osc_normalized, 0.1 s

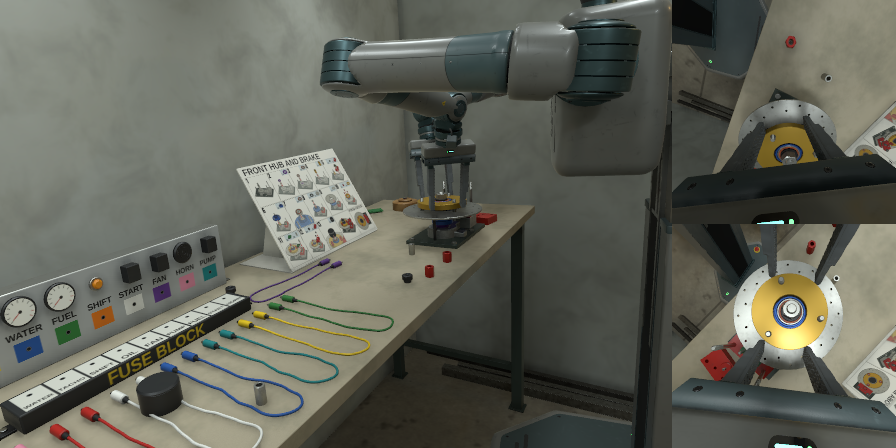R 444 -276 114, -12 24 -96, 91 42 -1, 71. L 386 -147 117, 8 -18 -98, 91 42 0, 71. Base. Camera 130 1095 394, 42 -88 -24, -91 -41 -9

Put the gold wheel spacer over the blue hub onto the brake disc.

[0.001, 0.001, -0.018, 0.000, 0.000, 0.000, -0.10, 0.000, 0.000, -0.021, 0.000, 0.000, 0.000, -0.09, 0.000, 0.000, 0.000]
